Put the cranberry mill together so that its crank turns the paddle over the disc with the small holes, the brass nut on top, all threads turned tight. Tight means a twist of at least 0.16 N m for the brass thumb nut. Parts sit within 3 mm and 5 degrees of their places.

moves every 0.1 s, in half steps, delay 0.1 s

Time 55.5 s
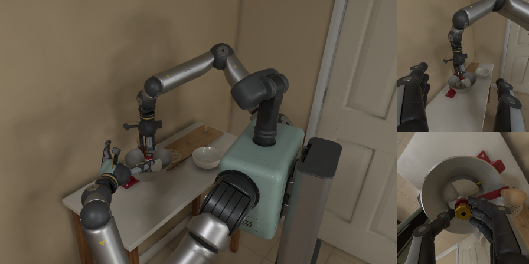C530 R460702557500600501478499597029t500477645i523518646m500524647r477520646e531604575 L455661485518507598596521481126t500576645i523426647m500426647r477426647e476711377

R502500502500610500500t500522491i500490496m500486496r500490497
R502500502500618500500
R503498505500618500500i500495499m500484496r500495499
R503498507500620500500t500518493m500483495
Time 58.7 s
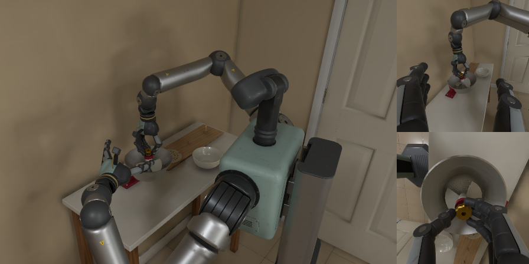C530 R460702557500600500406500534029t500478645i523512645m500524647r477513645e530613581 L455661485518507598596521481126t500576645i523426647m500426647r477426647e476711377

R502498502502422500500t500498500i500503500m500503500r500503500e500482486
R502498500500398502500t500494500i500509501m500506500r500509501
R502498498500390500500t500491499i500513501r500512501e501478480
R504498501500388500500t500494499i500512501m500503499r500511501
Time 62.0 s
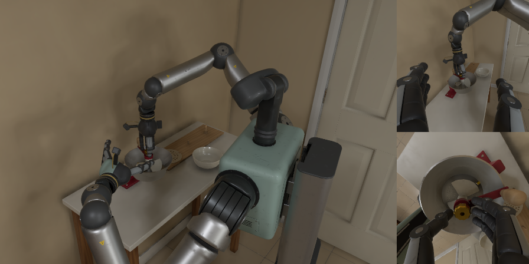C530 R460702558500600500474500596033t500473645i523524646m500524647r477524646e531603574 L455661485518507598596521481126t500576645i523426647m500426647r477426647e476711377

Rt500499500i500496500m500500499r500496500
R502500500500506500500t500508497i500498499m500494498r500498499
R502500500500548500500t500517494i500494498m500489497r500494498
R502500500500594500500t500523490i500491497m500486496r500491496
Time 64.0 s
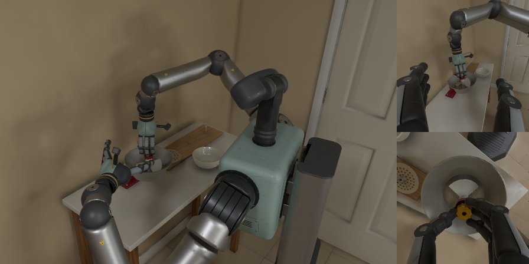C530 R460702558501600500490500400026t500480645i523513644m500524647r477512644e529612580 L455661485518507598596521481126t500576645i523426647m500426647r477426647e476711377

R506500499500614500500m500484496
R504500499500614500500e496500497
R504500499500614498500
R504500499502614498500t500510496m500485496r500501500e496500497
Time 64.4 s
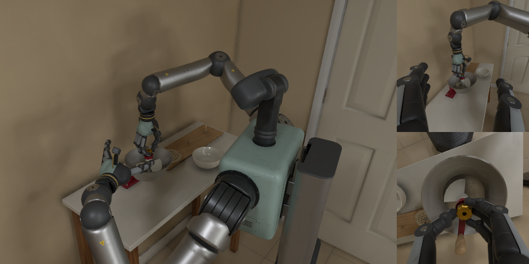C530 R460702558501600499418500443026t500481645i523512644m500524647r477512644e529613581 L455661485518507598596521481126t500576645i523426647m500426647r477426647e476711377

R502500500500614500500t500509497i500501501m500486497e498502500
R502500500500612500500m500486496
R502500500500578500500
R502500502500530500500
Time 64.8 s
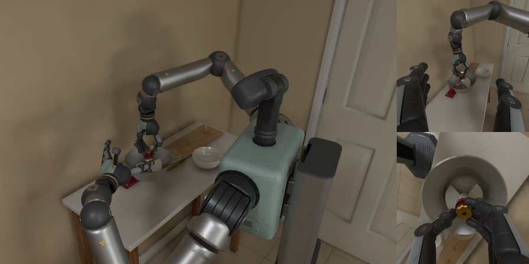C530 R461702557501600499403501526026t500480645i523513645m500524647r477512644e529615582 L455661485518507598596521481126t500576645i523426647m500426647r477426647e476711377

Rr500500501
hold
R504500503500500500500t500508497m500489497
R502500502500498500500t500503499m500495499e497494493
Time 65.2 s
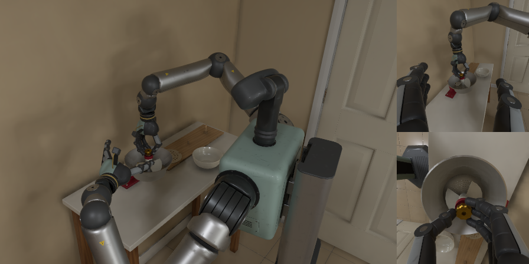C530 R460702557501600499408501539026t500480645i523513645m500523647r477513645e529615583 L455661485518507598596521481126t500576645i523426647m500426647r477426647e476711377

Rt500499500m500500501r500500499e498488489
R504500501500498500500i500501500m500501500r500501499
R504500501500496500500i500502500m500501500
R502498500500480500500t500499500m500501499r500502500e500490490
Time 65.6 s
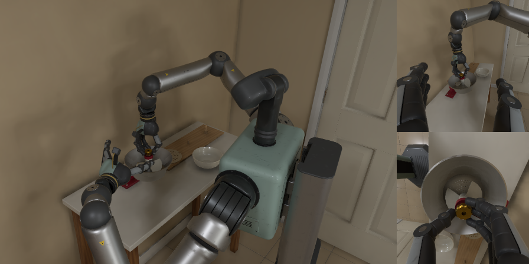C530 R460702557501600500407501537029t500478645i523513645m500525648r477513644e529614582 L455661485518507598596521481126t500576645i523426647m500426647r477426647e476711377

R502498500500458502500t500498500i500503500m500502499r500503500
R502498500500428502500t500494500i500508501m500505500r500509501
R502498502500402502500t500492500i500512501m500506500r500512502
R502498502500392500500t500494500m500503500r500511502
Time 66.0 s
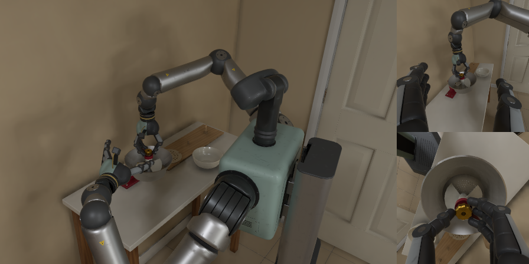C530 R460702558500600499401500487038t500473645i523521646m500529647r477520645e530611580 L455661485518507598596521481126t500576645i523426647m500426647r477426647e476711377

R502498500500388500500i500507501
R502498498500386502500t500499500m500498500
R504500501500388502500i500502500r500502500
R504498501502388502500e497496495
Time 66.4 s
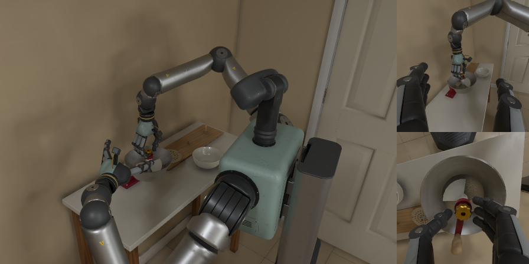C530 R460702558501600500445500416041t500470645i523527647m500529647r477527646e531607577 L455661485518507598596521481126t500576645i523426647m500426647r477426647e476711377

R502498498502388502500e496504501
R504500501500388500500
R502500500500388500500e496502497
R502498500500388500500
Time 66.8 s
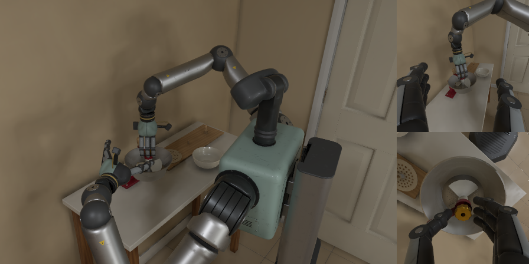C530 R460702558500600500517500401040t500470645i523528646m500528647r477528646e531607577 L455661485518507598596521481126t500576645i523426647m500426647r477426647e476711377

R504498503500388500500e496506501
R504498501500388502500
R504500501500388502500e497504504
R504498501502388500500
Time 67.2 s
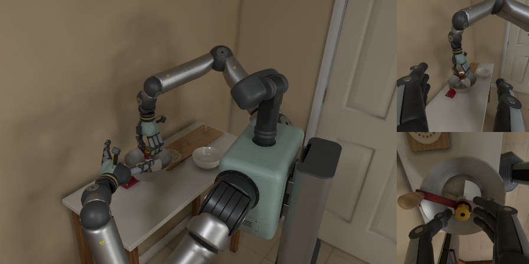C530 R460702558500600500585500448040t500470645i523528646m500528647r477528646e531607577 L455661485518507598596521481126t500576645i523426647m500426647r477426647e476711377

R504500503502388500500e496502497
R502498500500388500500e497508504
R502498502500388500500
R502498502500386502500e498504502
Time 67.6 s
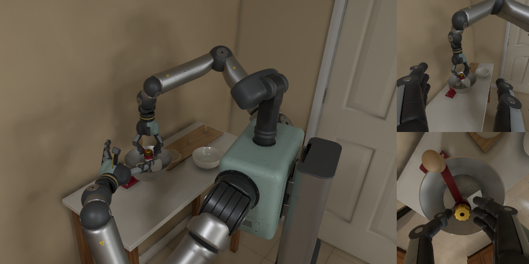C530 R460702558500600500595500530040t500470645i523528646m500528647r477528646e531607577 L455661485518507598596521481126t500576645i523426647m500426647r477426647e476711377

R504498501500386502500
R504500501500388500500e496504499
R502498500502388500500e494502497
R502500500500388500500e496506501
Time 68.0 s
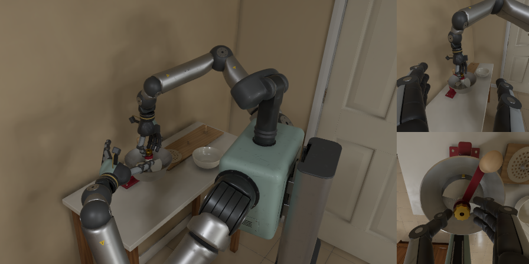C530 R460702558500600500530500595040t500470645i523528646m500528647r477528646e531607577 L455661485518507598596521481126t500576645i523426647m500426647r477426647e476711377

R504498501500390500500
R504498501500424500500
hold
hold
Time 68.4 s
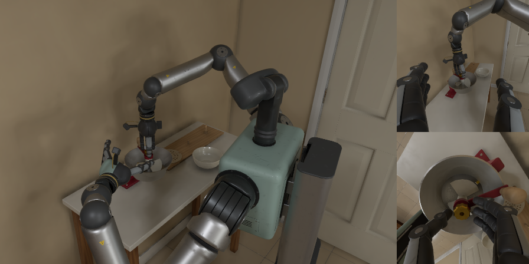C530 R460702558500600500476500597040t500470645i523528646m500528647r477528646e531606576 L455661485518507598596521481126t500576645i523426647m500426647r477426647e476711377

R502498500500500502500
hold
R504498503500500500500t500502500i500499500m500498500r500499500
R504500501t500505500i500496500m500495500r500496500
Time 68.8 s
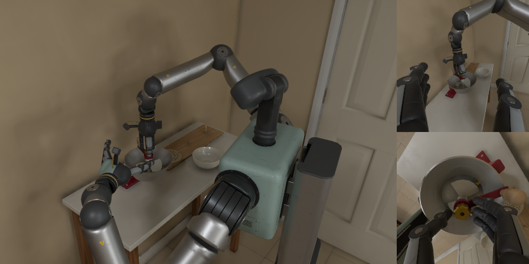C530 R460702558500600500475500597040t500470645i523528646m500528647r477528646e531606576 L455661485518507598596521481126t500576645i523426647m500426647r477426647e476711377

R503500496t500508500i500492500m500494500r500492500
R503498496500498500500t500506500i500490500m500494500r500490500
Rt500506500i500495500m500494500r500495500
Rt500501499i500496500m500499499r500496500
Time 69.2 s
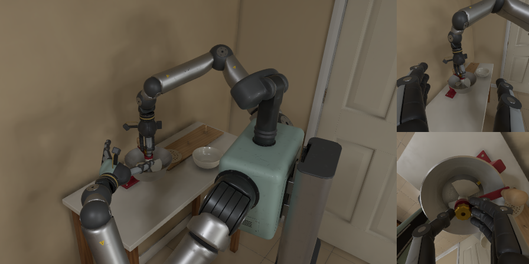C530 R460702557500600500475500597029t500476645i523520647m500523647r477520646e531606576 L455661485518507598596521481126t500576645i523426647m500426647r477426647e476711377

R504500501500504502500t500508497i500498499m500495498r500499499
R502500500500540500500t500516494i500494498m500491497r500494498
R502498502500588500500t500523491i500491497m500486496r500491497
R502498502500612500500i500492497r500492497
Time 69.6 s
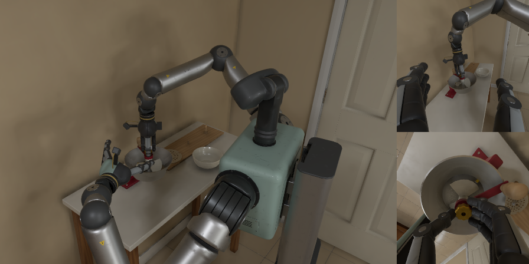C530 R460702557500600500496500600026t500479644i523516645m500523647r477516645e531606576 L455661485518507598596521481126t500576645i523426647m500426647r477426647e476711377

R501498504500618500500i500494498m500484495r500494498
R503498507500620500500t500517493i500498499r500498499
R503498507500620500500t500514495i500501501m500485496r500500501e494522511
R505498507500618500500t500513495i500502501m500486496r500502501e496506501
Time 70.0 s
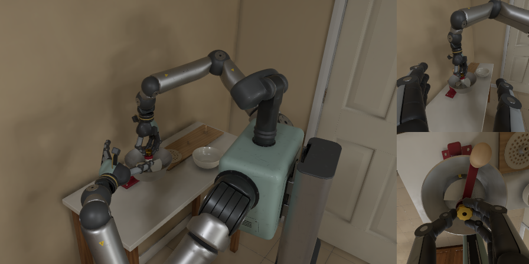C530 R459702557500600500582500557025t500481644i523509643m500524647r477509643e529613581 L455661485518507598596521481126t500576645i523426647m500426647r477426647e476711377

R505498505500618500500t500511496i500503501m500487497r500503501e496504499
R505500505500620500500t500510496e498500498
R505500505500618500500t500509497i500502501r500502501
R508498503500620500500i500502501e496500497
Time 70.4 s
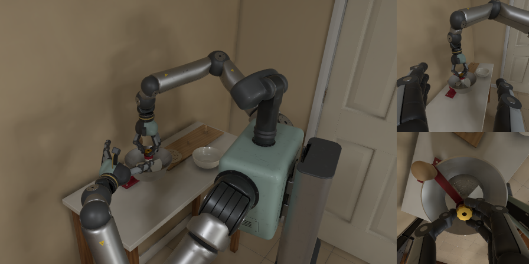C530 R459702558500600500598500482025t500481644i523512644m500524647r477512644e529613581 L455661485518507598596521481126t500576645i523426647m500426647r477426647e476711377

R508500503500618500500e498498498
R506500503500618500500r500501500e497498495
R506500503500618500500t500509497
R506500501500618500500t500508497e496502499
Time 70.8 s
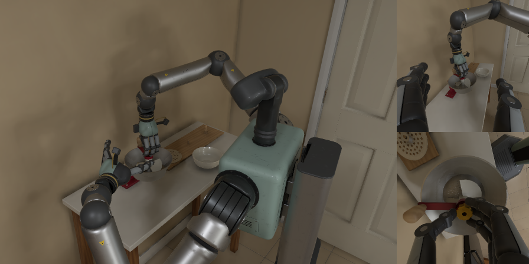C530 R460702558500600500538500407026t500480645i523513645m500524648r477513645e529614581 L455661485518507598596521481126t500576645i523426647m500426647r477426647e476711377

R506500501500620500500m500488496e498500498
R506498501500616500500e499498496
R504500501500618500500e498504502
R504500499500616500500t500509497m500487496r500499500e496500499
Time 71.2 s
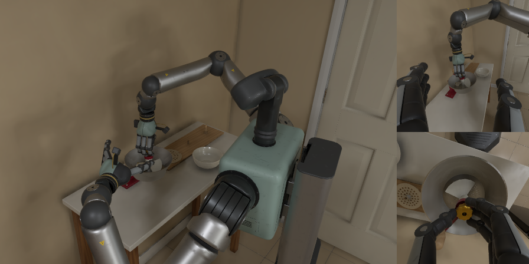C530 R460702558501600500461500408026t500480645i523513645m500524647r477513645e529613581 L455661485518507598596521481126t500576645i523426647m500426647r477426647e476711377

R504498501500614500500t500510497i500499500m500486497
R502498500500612500500e498500498
R502500500500612500500e498500498
R502498500500612500500m500487496e499498496
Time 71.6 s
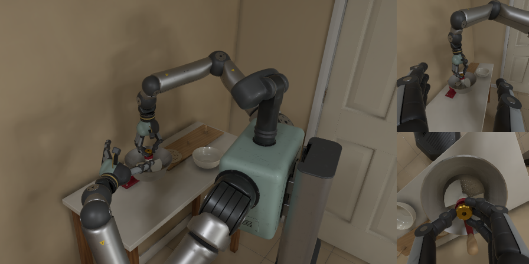C530 R460702558501600500402501480025t500480645i523512645m500523648r477513645e529613581 L455661485518507598596521481126t500576645i523426647m500426647r477426647e476711377

R502500500500614500500t500510497i500501500m500489497e498504500
R502500500500586500500t500508497r500501500
R502500502500542500500m500490497
Rm500489497r500502501
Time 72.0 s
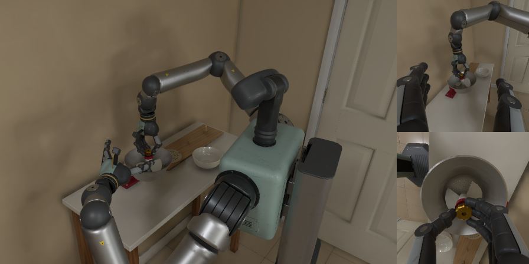C530 R460702557501600500408501540026t500479645i523513645m500523647r477513645e529615582 L455661485518507598596521481126t500576645i523426647m500426647r477426647e476711377

Rr500501501
Rt500510497m500489497
Rt500505499m500494499r500499500
R502500502500496502500t500499500m500499500r500499499
Ri500501500m500501500r500500499
R502500502500496500500r500501500
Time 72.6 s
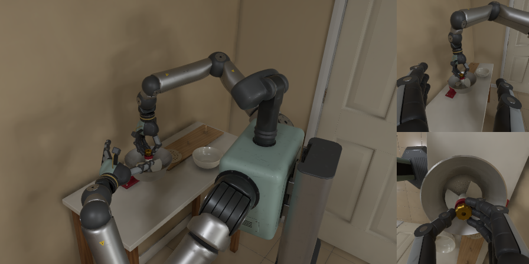C530 R460702557500600500408500540027t500478645i523513645m500523648r477513645e529615582 L455661485518507598596521481126t500576645i523426647m500426647r477426647e476711377

R504500503500486500500t500499500i500502500m500501500r500502500
R504498501500464500500i500502500m500502500r500503500
R502498500500436500500t500496499i500506500m500505499r500506500e498484487
R500498500500412502500t500492499i500511501m500507499r500511501
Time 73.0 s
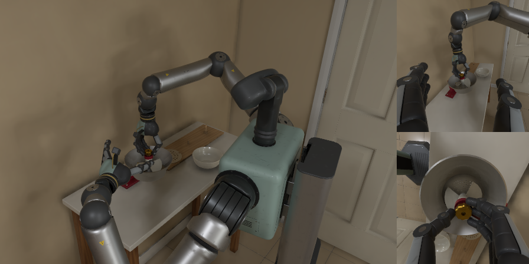C530 R460703558500600500404500527030t500477645i523515645m500524648r477515645e529614582 L455661485518507598596521481126t500576645i523426647m500426647r477426647e476711377

R502498500502396502500t500492499i500511501m500504499r500510501
R504498501502392500500t500496500i500508501m500501500r500508501e501478482
R502498500500390500500m500499500
R502498500500390500500
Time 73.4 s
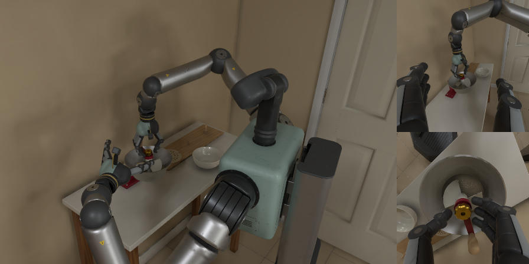C530 R460703558500600500415500447042t500470645i523526646m500529647r477526646e530608578 L455661485518507598596521481126t500576645i523426647m500426647r477426647e476711377

R502498500500390502500t500501500m500499500e499494492
R502498500500390502500e498504502
R504498501500392500500
R504500501502392500500e496502497
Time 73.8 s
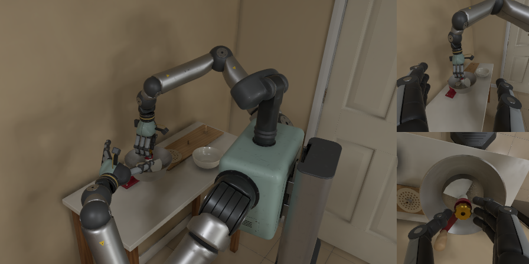C530 R460703558500600500482500402041t500470645i523527646m500528647r477527646e531607577 L455661485518507598596521481126t500576645i523426647m500426647r477426647e476711377

R504498501502390502500
R504500501500390500500e498504502
R502498500500390500500
R502500502500392500500e496506501
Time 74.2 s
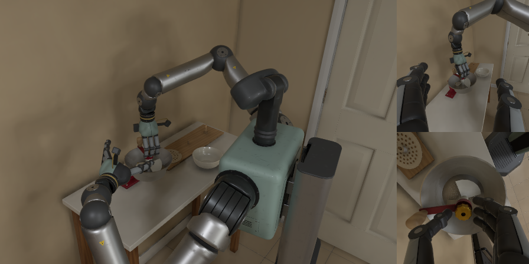C530 R460703557500600500561500421040t500470645i523527646m500528647r477527646e531607577 L455661485518507598596521481126t500576645i523426647m500426647r477426647e476711377

R504498501502392502500
R504500501502390502500e498504502
R504498501500390500500e496506501
R504498503500392500500e494506499
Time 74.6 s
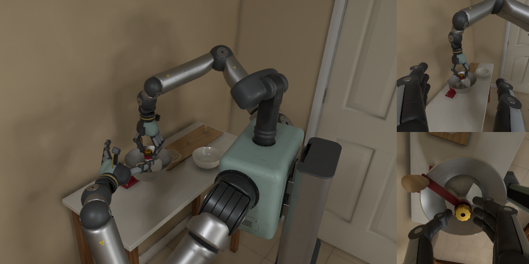C530 R460703558499600500598501481040t500470645i523527646m500528647r477527646e531607577 L455661485518507598596521481126t500576645i523426647m500426647r477426647e476711377

R502498502502392500500e496502497
R502498500502390500500e496500497
R502498498500392500500e496500497
R502498500500392500500e498500498
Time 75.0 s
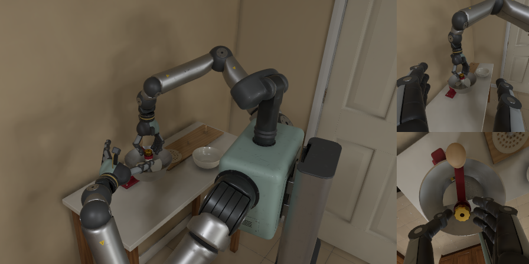C530 R460703558500600500580500560040t500470645i523527646m500528647r477527646e531607577 L455661485518507598596521481126t500576645i523426647m500426647r477426647e476711377

R502498502500414502500
R504500501500460500500
R504500501
hold
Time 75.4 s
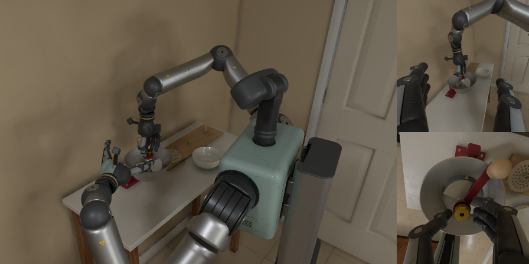C530 R460703558500600500534500594040t500470645i523527646m500528647r477527646e531606577 L455661485518507598596521481126t500576645i523426647m500426647r477426647e476711377

hold
R503498496500500502500t500503500i500497500m500496500r500498500
R503496494500498502500t500507500i500494500m500493500r500494500
R503496496t500510500i500491500m500490500r500491500
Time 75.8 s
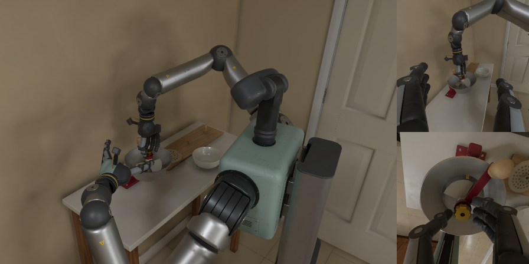C530 R460702557500600500533500594035t500472645i523525646m500525647r477525646e531606576 L455661485518507598596521481126t500576645i523426647m500426647r477426647e476711377

R502498498t500511500i500489500m500489500r500489500
Rt500506500i500496500m500499499r500496500
R502500498498508500500t500506498m500495498r500500499
R502500500498548500500t500516493i500497498m500488496r500497498
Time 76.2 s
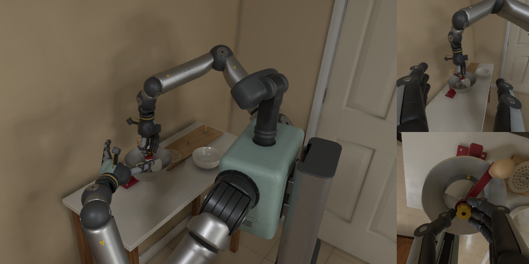C530 R460702557500600500535500594028t500479645i523517646m500524647r477518646e531606576 L455661485518507598596521481126t500576645i523426647m500426647r477426647e476711377

R502500502500590500500t500525487i500490496m500481494r500491496
R502500502500608500500i500491496
R503498505500612500500t500525488i500491497m500477493r500490497
R505498505500612500500t500523489m500476492r500494499
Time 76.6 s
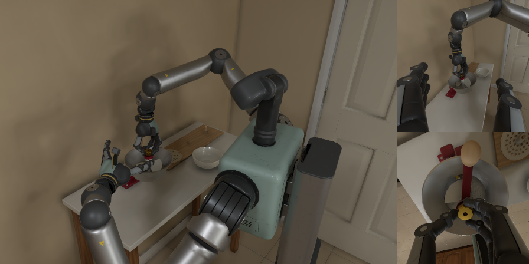C530 R459702557500600500584500554025t500483643i523509643m500525647r477510642e530610579 L455661485518507598596521481126t500576645i523426647m500426647r477426647e476711377

R507498505500614500500t500523489m500474492e496506501
R508498503500612500500t500523489i500498500m500473491e498500498
R508498503500612500500t500524489e499498496
R508498503498612500500e498502500
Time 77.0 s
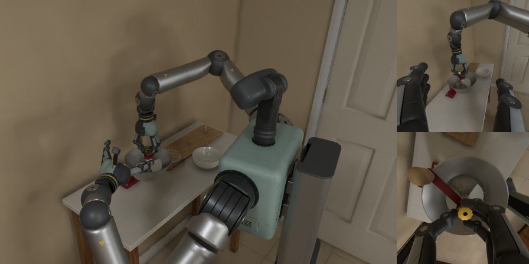C530 R459703558500600501592500462025t500483643i523505642m500525647r477506642e529612580 L455661485518507598596521481126t500576645i523426647m500426647r477426647e476711377

R508498501500612500500e498498498
R508498499500610500500e498504502
R508498499500612500500e498500498
R509498497500612500500e498502500
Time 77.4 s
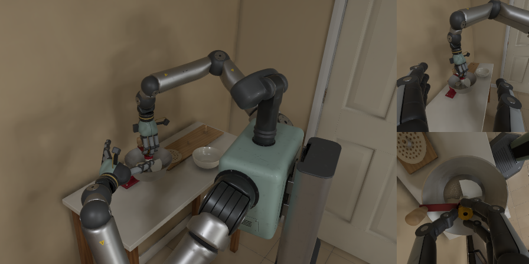C530 R460703559501600500532500405024t500483644i523505642m500526647r477506642e529612580 L455661485518507598596521481126t500576645i523426647m500426647r477426647e476711377

R507498497500610500500e498498498
R507500497500612500500
R505498495500610500500m500471490e496504499
R503498494500612500500e497500495
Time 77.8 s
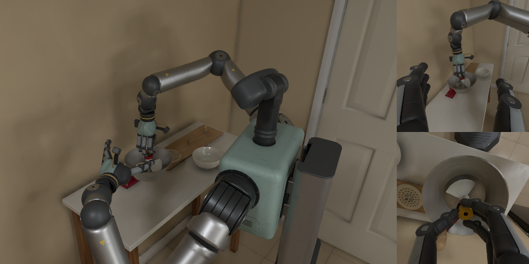C530 R461703559501600499450500413024t500484644i523505642m500526648r477506642e530613581 L455661485518507598596521481126t500576645i523426647m500426647r477426647e476711377

R503498494500610500500e497498495
R501498496500612500500e494502497
R499500496500614500500e495500495
R498500498500612500500e494500497
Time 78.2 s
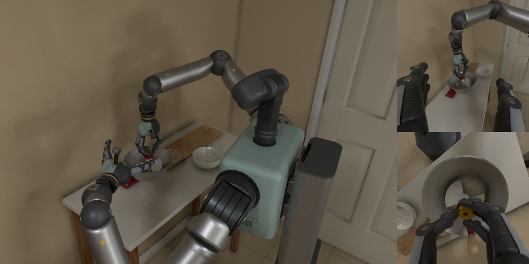C530 R461703558501600499405500470024t500483644i523505642m500526647r477506642e530613581 L455661485518507598596521481126t500576645i523426647m500426647r477426647e476711377

R498498498500608500500
R498500500500590500500
R496500499500566500500
R498498502500536500500t500524488i500500501m500470489r500497499
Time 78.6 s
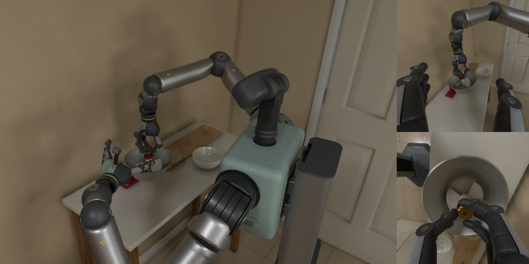C530 R461703557500600499410500544024t500483644i523503641m500525648r477505642e529615583 L455661485518507598596521481126t500576645i523426647m500426647r477426647e476711377

R498498502500512500500
hold
hold
R500498502500498500500t500518492i500501500m500479493r500500501e499494494
R502498500498496502500t500506498m500492498r500501500
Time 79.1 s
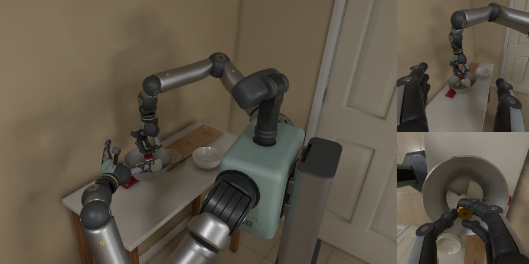C530 R461703557500600499412501548024t500484644i523502642m500525648r477503641e529615583 L455661485518507598596521481126t500576645i523426647m500426647r477426647e476711377

Rt500499500m500500501
R502498500500500500500m500501500r500501500
Rt500499500i500501500r500502500
Ri500502500m500500499
